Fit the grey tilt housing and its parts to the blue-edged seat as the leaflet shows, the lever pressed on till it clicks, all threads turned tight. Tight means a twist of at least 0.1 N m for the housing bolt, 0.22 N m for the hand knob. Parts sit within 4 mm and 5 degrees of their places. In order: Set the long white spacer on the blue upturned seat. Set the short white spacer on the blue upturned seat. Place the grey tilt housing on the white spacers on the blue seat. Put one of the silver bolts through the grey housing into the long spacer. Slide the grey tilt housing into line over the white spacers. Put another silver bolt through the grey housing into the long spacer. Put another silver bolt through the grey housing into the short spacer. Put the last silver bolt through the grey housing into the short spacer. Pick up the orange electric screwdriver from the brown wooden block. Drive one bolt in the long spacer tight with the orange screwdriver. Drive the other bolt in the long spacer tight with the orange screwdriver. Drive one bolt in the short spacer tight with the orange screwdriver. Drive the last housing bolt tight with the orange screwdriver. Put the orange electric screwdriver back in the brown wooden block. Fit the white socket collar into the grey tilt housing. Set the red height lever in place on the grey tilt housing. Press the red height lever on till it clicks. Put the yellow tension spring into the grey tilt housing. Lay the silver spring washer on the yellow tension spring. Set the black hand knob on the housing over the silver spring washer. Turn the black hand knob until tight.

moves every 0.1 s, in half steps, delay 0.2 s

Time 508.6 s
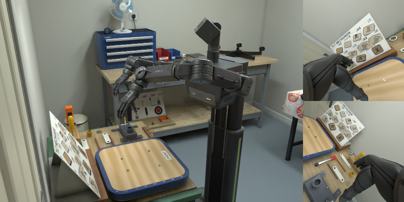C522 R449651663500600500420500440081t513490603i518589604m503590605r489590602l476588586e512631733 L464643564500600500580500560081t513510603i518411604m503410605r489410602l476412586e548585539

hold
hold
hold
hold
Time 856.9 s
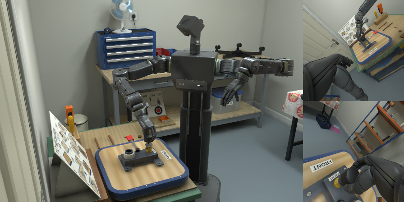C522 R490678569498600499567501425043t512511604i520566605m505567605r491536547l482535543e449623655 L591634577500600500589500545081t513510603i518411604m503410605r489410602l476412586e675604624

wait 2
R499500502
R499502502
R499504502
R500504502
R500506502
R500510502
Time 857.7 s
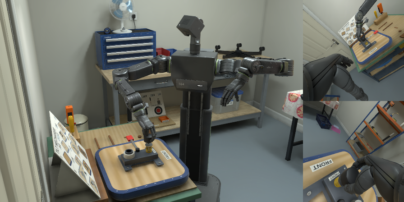C522 R490678569498600499567501425043t512511604i520566605m505567605r491536547l482535543e449624655 L591634577500600500589500545081t513510603i518411604m503410605r489410602l476412586e675604624

R499516504
R499522504
hold
R500510502
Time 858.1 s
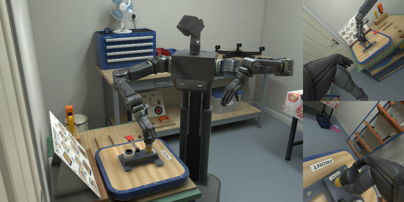C522 R490680569498600499567501425043t512511604i520566605m505567605r491536547l482535543e449625655 L591634577500600500589500545081t513510603i518411604m503410605r489410602l476412586e675604624

hold
hold
R499498502
hold
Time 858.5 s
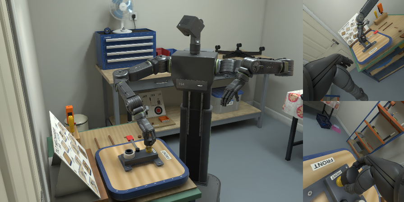C522 R490682569498600499567501425043t512511604i520566605m505567605r491536547l482535543e449626654 L591634577500600500589500545081t513510603i518411604m503410605r489410602l476412586e675604624

hold
R499500502502540501500
R499500502502580501500
R499500502500584500500e495488503
R499500502498556499500
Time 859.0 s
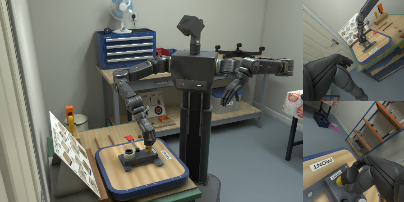C522 R490682569498600501553502415043t512512604i520566605m506567605r491536547l482535543e449624655 L591634577500600500589500545081t513510603i518411604m503410605r489410602l476412586e675604624

R499500502498526499500
hold
hold
hold
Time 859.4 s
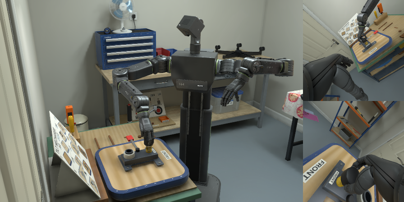C522 R490682569498600500531501405043t512512604i520566605m506567605r491536547l482535543e448624656 L591634577500600500589500545081t513510603i518411604m503410605r489410602l476412586e675605624

hold
Rt501516497i499493499m500492498
Rt500504500i500498500m500498500
Rt500499500i500501500m500501500
R499498502t500499500i500501500m500501500
Rt500498500i500502500m500502500
Rt500498500i500502500m500502500
Rt500493500i499507500m500507500r500500501l500500501
Rt500491500i499510500m500509500r500497503l500500503
Rt500493500i500507500m500507500r500499504l500499503
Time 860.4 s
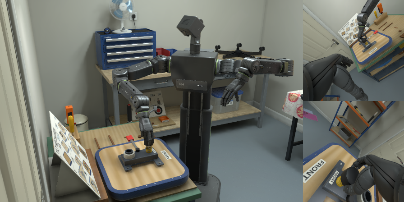C522 R490682569498600501530501405049t512508604i521569605m506570605r491536547l482535543e448624656 L591634577500600500589500545081t513510603i518411604m503410605r489410602l476412586e675605624

Ri500503500r500499506l501498505
R500500500r500500505l501498503
R503500495r500499504
R503500489l500500501
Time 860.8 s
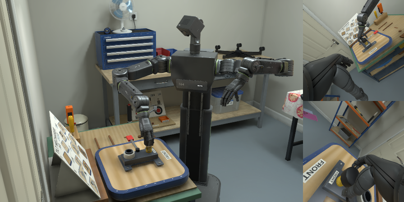C522 R490682569498600501530501405065t512501605i520577605m506578605r492535552l482534547e448624656 L591634577500600500589500545081t513510603i518411604m503410605r489410602l476412586e675605624

R507498486l500500502
R511498485500498500500r500500501
R528498487500496500500
R542498486500492500500t501501500
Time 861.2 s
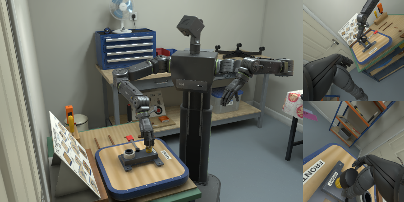C522 R490682567498600501530501405065t512500604i520577605m506578605r492534555l482533549e449624654 L591634577500600500589500545081t513510603i518411604m503410605r489410602l476412586e675605624

R550498476500490500500t502504501
R544498462500488500500t501507501
R525500449500488500500t498509501
R501500446498488500500t495511501
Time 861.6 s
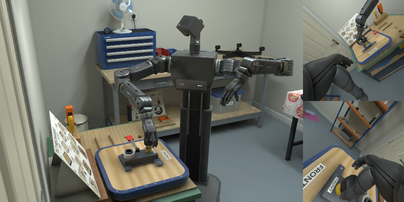C522 R496682564498600501534502406071t516494604i520577605m506578605r492534555l482533550e454625649 L591634578500600500589500545081t513510603i518411604m503410605r489410602l476412586e675605624

R473500455498488500500t492511501
R454500472498488499500t488508500
R443502495498488499500t487502499
R443502518498488500500t488496499
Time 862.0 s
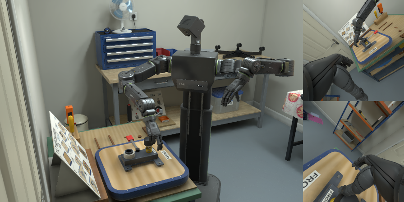C522 R498682556498600501540502408058t520507605i520577605m506578605r492534555l482533550e458626644 L592634577500600500589500545081t513510603i518411604m503410605r489410602l476412586e675605624

R454502540498488500500t492490499
R474502556500488500500t497487499e464496538
R502500561500488500500t502488500
R524498556500488500500t505489500
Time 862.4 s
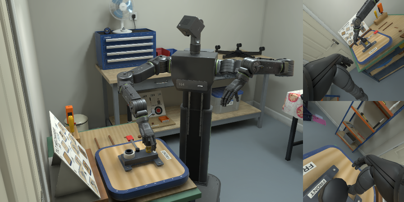C522 R489683558498600500546501411056t505510604i520577605m506578605r492534555l482533550e454627649 L591634577500600500590500545081t513510603i518411604m503410605r489410602l476412586e675605624

R543498541500488500500t508493500
R555498522500488500500t510497501
R559500496500490500500t510500501
R554500475500490500500t508504501
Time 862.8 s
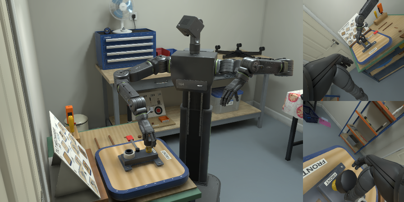C522 R492683566498600500552501415070t506495603i520577605m506578605r492534555l482533550e451626652 L591634577500600500590500545081t513510603i518411604m503410605r489410602l476412586e675605624

R537500456500488500500t504507501
R514500449500488498500t499509501
R488500449500488498500t495508501
R466500461500488500500t492507501
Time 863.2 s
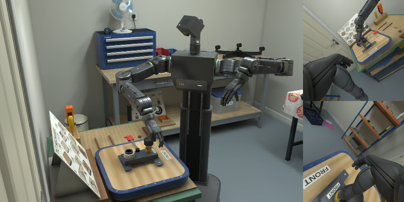C522 R501683562498600500557501418070t522496604i520577605m506578605r492534555l482533550e456627646 L591634577500600500589500545081t513510603i518411604m503410605r489410602l476412586e675605624

R448500480498488500500t487504501
R441502502498488500500t485498500
R445504528498488500500t486492499
R458504549500488500500t491486498e465500535
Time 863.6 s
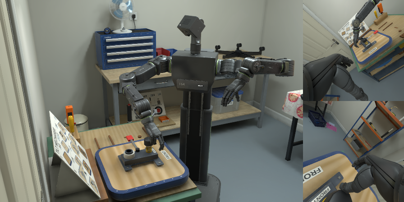C522 R497682556498600501562501422052t518513605i520577605m506578605r492534555l482533550e459629644 L592634577500600500589500545081t513510603i518411604m503410605r489410602l476412586e675604624

R482502562500488500500t498484499e462498540
R507500562500488500500t504486499e468498537
R533498550500488500500t507491500e481498523
R549500531500488500500t508496500e496500507
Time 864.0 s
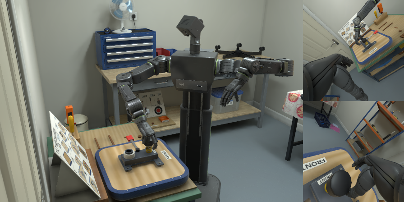C522 R490683563498600500567501426065t503501603i520577605m506578605r492534555l482533550e453628650 L591634577500600500590500545081t513510603i518411604m503410605r489410602l476412586e675605624

R556500509500488500500t507500501e513502487
R555500489500490498500t506503501e527502469
R543498467500490498500t504507501
R528498454500488498500t500509501
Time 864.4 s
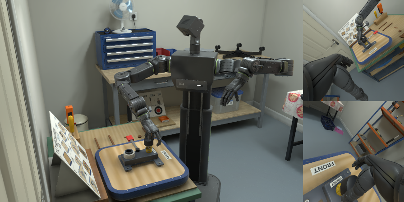C522 R498683568498600500572501431074t513492603i520577605m506578605r492534555l482533550e453628650 L591634577500600500590500545081t513510603i518411604m503410605r489410602l476412586e675604624

R501500446500488500500t495509501
R478500452500488500500t492507501
R455502468498488500500t487504500
R442504489498488500500t485498500
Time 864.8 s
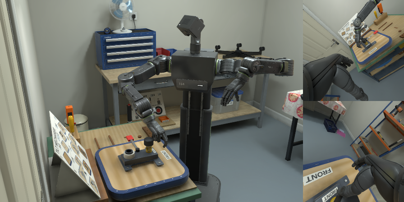C522 R503682561499600500576501435063t525502604i520577605m506578605r492534555l482533550e460629643 L592634577500600500589500545081t513510603i518411604m503410605r489410602l476412586e675604624

R438504517498488500500t486493499
R448506539500488500500t491487499
R469504557500488498500t498485499
R494500561500488498500t504487499
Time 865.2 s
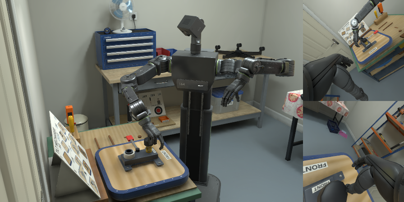C522 R495683558498600500580502440054t506511604i520577605m506578605r492534555l482533550e459630644 L591634576500600500589500545081t513510603i518411604m503410605r489410602l476412586e675604624

R520498557500488500500t507491500
R539498544500488500500t508496500
R553500522500488500500t508500501e503498497
R556500501500488500500t507503501e520496479
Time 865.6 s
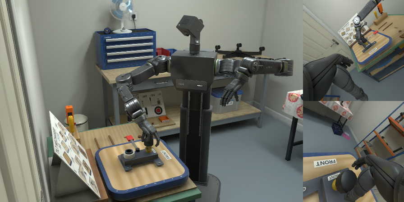C522 R494683568498600499584501446070t506495603i520577605m506578605r492534555l482533550e454631650 L591634577500600500590500545081t513510603i518411604m503410605r489410602l476412586e675605624

R551498480500488500500t505506501
R538500460500490500500t500508501
R514500449500490500500t495509501
R491500447500488500500t492507501
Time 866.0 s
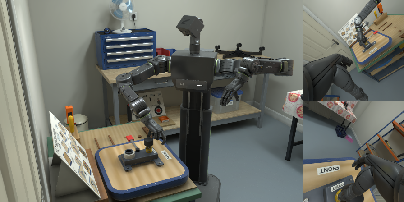C522 R502683568498600499587501451071t521495603i520577605m506578605r492534555l482533550e458631646 L591634577500600500589500545081t513510603i518411604m503410605r489410602l476412586e675604624

R465502457500488500500t486505501
R451504469500488498500t484498500
R454504470t485492499
R459504477t491488499
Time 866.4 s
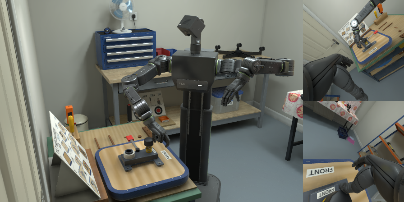C522 R502683560498600500590502457054t518512605i520577605m506578605r492534555l482533550e465631639 L592634577500600500589500545081t513510603i518411604m503410605r489410602l476412586e675604624

R451498502498498500500t496489499
R444496534t503496500
R453496569t506499500e425502563
R473498583e420500571
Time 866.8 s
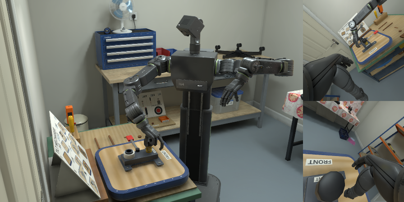C522 R494683557499600500591501459065t506500604i520577605m506578605r492534555l482533550e465631639 L591634577500600500590500545081t513510603i518411604m503410605r489410602l476412586e675605624

R489500566e445498552
hold
hold
hold
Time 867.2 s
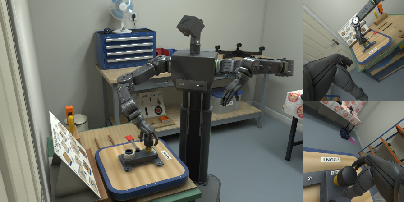C522 R490683568498600499591501459065t512501604i520577605m506578605r492534555l482533550e455631649 L591634577500600500589500545081t513510603i518411604m503410605r489410602l476412586e675604624

hold
hold
hold
Rt500506500i500496500m500496500
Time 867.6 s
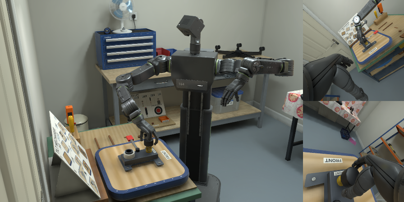C522 R490683569498600499591501459065t512501604i520577605m506578605r492534555l482533550e455631649 L591634577500600500589500545081t513510603i518411604m503410605r489410602l476412586e675604624

Rt500507500i500495500m500495500
Rt500507500i500495500
Rt500506500i500495500m500495500
Rt500506500i500495500m500495500
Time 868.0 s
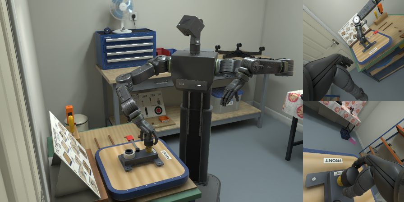C522 R490683569498600499591501459056t512506604i520574605m506574605r492534555l482533550e455631649 L591634577500600500589500545081t513510603i518411604m503410605r489410602l476412586e675604624

Rt500505500i500495500m500495500
Rt500500501i500495500m500495500
Rt500499500i500498500m500495500
Rt501506500i500497500m500498500
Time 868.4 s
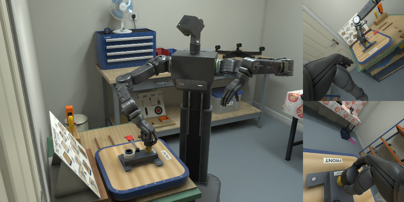C522 R490683569498600499591501459046t512510604i520568605m506569605r492534555l482533550e455631649 L591634577500600500589500545081t513510603i518411604m503410605r489410602l476412586e675604624

Rt501516498i499494500m500495499r500500498l500500498
Rt502525496i499490499m499491498l501500498
Rt502524495m499490497r500500497
Rt502524495i499487498m500488497l501500498
Rm500488497r500500498
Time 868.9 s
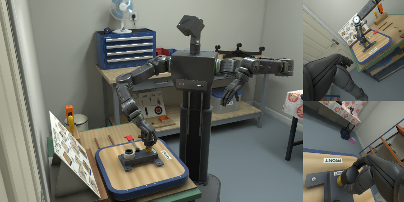C522 R490683569498600499591501459043t512512604i520567606m505568605r492534554l482533548e455631649 L591634577500600500589500545081t513510603i518411604m503410605r489410602l476412586e675604624

R502498501500512500500r500500498l500500498
R500500502500552500500r500500498l500500498
R500500502500594500500
R501500504500622500500r500500498l500500498
R501500504498632499500e470466530
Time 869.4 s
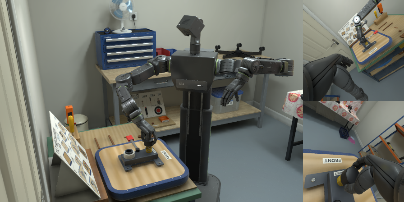C522 R490683569498600500584502446043t512512605i520567605m505567605r492534551l482533546e452630652 L591634577500600500589500545081t513510603i518411604m503410605r489410602l476412586e675604624

R501500504497636497500
R500498502497638497500r500501498l500501499
R500498502498640499500e524504470
R500498502498642500500e541504449
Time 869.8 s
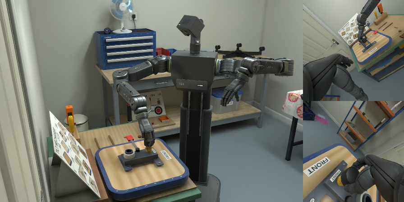C522 R490683569498600502527503404043t511512604i520567605m505567605r492533549l482533544e449626656 L591634577500600500589500545081t513510603i518411604m503410605r489410602l476412586e675604624

R500498502498642500500e559480428
R500498502499632502500e568456422
R499498502499594502500t505523495r500501499l500501499
R499498502501552504500e536470462
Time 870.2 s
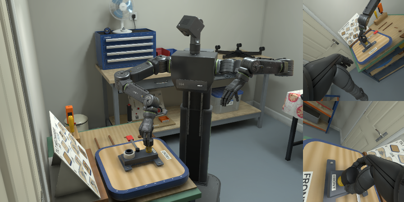C522 R490683569501600502451502413043t511512604i520567605m505567605r492534548l482534544e455624647 L591634577500600500589500545081t513510603i518411604m503410605r489410602l476412586e675604624

hold
hold
hold
hold
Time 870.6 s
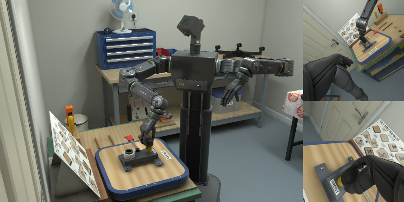C522 R490683569501600501427501432043t512512605i520567605m505567605r492535547l482535543e460620642 L591634577500600500589500545081t513510603i518411604m503410605r489410602l476412586e675605624

Rt502517497i499491499m500492498r500501500
R500498502t501505500i500497500m500498500r500501500
Rt500499500i500501500m500501500r500499500e503494497
Rt500499500i500501500m500501500r500499500
Rt500499500i500502500m500502500
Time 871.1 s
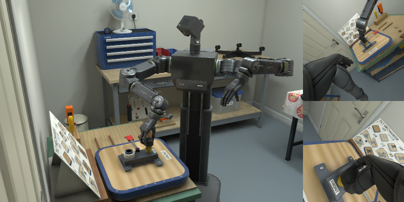C522 R490683569500600502426502432045t512511605i520568606m505568605r492536547l482535543e460620642 L591634577500600500589500545081t513510603i518411604m503410605r489410602l476412586e675605624

Rt500498500i500502500m500502500
Rt500493500i500506500m500506500r500500501l500500501
Ri500506500m500506500l500499503
Ri500504500m500504500r500499505
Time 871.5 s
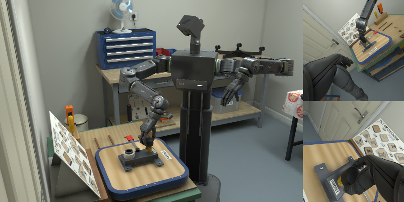C522 R490683569500600502426502432051t512508605i520571606m505571605r492535547l482535543e460619642 L591634577500600500589500545081t513510603i518411604m503410605r489410602l476412586e675604624

Rt501499500m500501500l501498505
Rl500500503
Re505490495
R499498502500490500500r500500502l500500501
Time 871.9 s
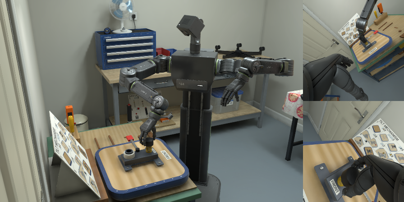C522 R490683569500600502426502432059t513504605i520575606m505575605r492534552l482533548e460619642 L591634577500600500589500545081t513510603i518411604m503410605r489410602l476412586e675604624

R499498502500452500500r500500503l501499502
R499498502500410498500
R499500504498378499500
R499500504498366499500
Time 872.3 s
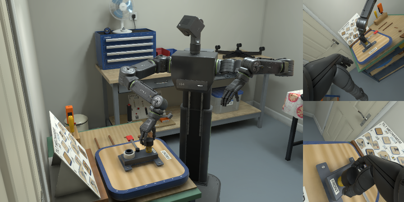C522 R490683569500600503442502419059t513504605i520575606m505575605r492534555l482533550e457618644 L591634577500600500589500545081t513510603i518411604m503410605r489410602l476412586e675604624

R499500506498364499500e459484545
R499498502498368499500
R498496500498374499500
R497494497496380499500
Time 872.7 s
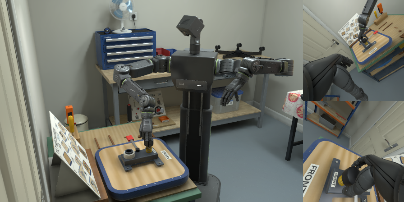C522 R490684570498600503513504401059t513504605i520575606m505575605r492534555l482533550e450616652 L591634577500600500589500545081t513510603i518411604m503410605r489410602l476412586e675605624

R498494499496378499500
R498496500497370497500
R500496502497386495500
R505498503497424495500
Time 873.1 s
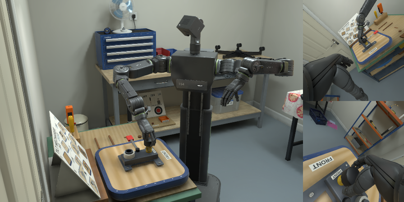C522 R489684569496600501573504431059t513504605i520575606m505575605r492534555l482533550e451622652 L591634577500600500589500545081t513510603i518411604m503410605r489410602l476412586e675605624

R505496503
hold
hold
hold
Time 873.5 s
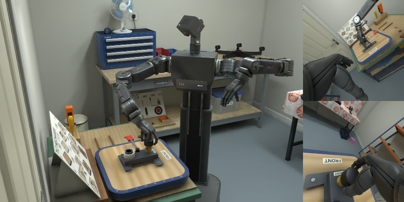C522 R490683569499600499591501459059t513504605i520575606m505575605r492534555l482533550e454626648 L591634577500600500589500545081t513510603i518411604m503410605r489410602l476412586e675605624

R499500502t500502500i500498500m500497500
Rt500504500i500496500m500495500
Rm500495500
Rt500504500i500496500m500495500
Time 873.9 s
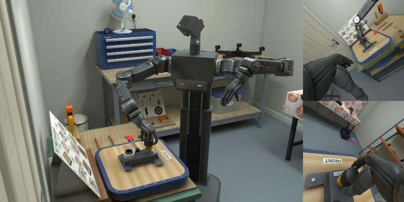C522 R490683569499600499591501459055t513505605i520573606m505573605r492534555l482533550e454626648 L591634577500600500589500545081t513510603i518411604m503410605r489410602l476412586e675605624

Rt500504500i500496500m500495500
Ri500495500m500495500
Rt500504500i500495500m500495500
Rt500499500i500495500m500500499
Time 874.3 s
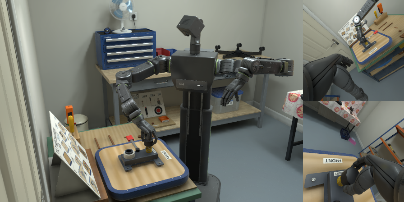C522 R490683569499600499591501459046t513509605i520567606m505567606r492534555l482533550e454626648 L591634577500600500589500545081t513510603i518411604m503410605r489410602l476412586e675605624

Rt500501500i499499500m500499500
Rt500510499i499496499m500495498r499500499l500500499
R499498502t501519497i499492499m500490498r499500498l500500498
Rt501524496i499489498m500488497
Rr500500498l501500498
Rt501523495i499487498m500487497r500500498l501500498
R500498502500506500500r500500498
R499498502500538500500t500523495r500500498l500500498
R499498502500576502500e471466525
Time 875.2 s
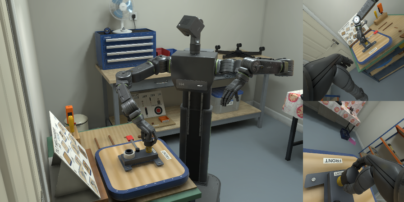C522 R490683569499600499591501458042t514511604i521565605m505566605r492534552l483533547e454626648 L591634577500600500589500545081t513510603i518411604m503410605r489410602l476412586e675605624

R499498502500604500500i498489498r500500498l500500498
R499498502500610498500
R499498502497584497500r500501498l500501498
hold
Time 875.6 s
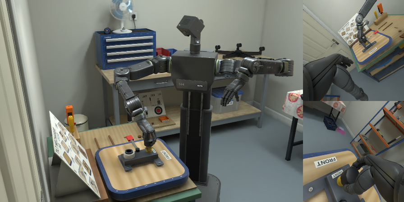C522 R490683569497600501561502421042t513511604i521565605m505566605r492533550l482533545e450619653 L591634577500600500589500545081t513510603i518411604m503410605r489410602l476412586e675605624

hold
R499498502500506500500t501517498i499491499m500490498r500501499l500501499
Ri499492499
Rt502519497i499491499r500501499
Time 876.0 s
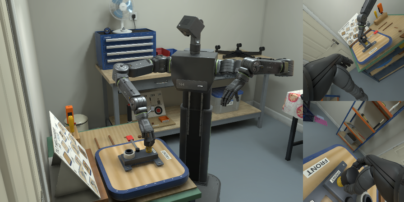C522 R490683569499600500544501410043t513511604i520565605m506566605r492534548l482534543e449616654 L591634577500600500589500545081t513510603i518411604m503410605r489410602l476412586e675605624

Rt502522496i498489498m499488497
Rt502517498i498492499m499490498r500501499
R499498504500516500500
R499500504502550500500t501519497i499490499e503498497 Le500498498
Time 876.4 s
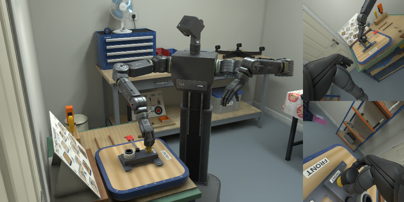C522 R490683569498600500543501410043t513511605i520565605m505566605r492535547l482535543e449616653 L591634577500600500589500545081t513510603i518411604m503410605r489410602l476412586e675605624

R499500504502586500500t501523496i499488498m500488497
R499500504500610500500t501523495m500487497
R499498502498606500500m500486496
R499498502496574501500
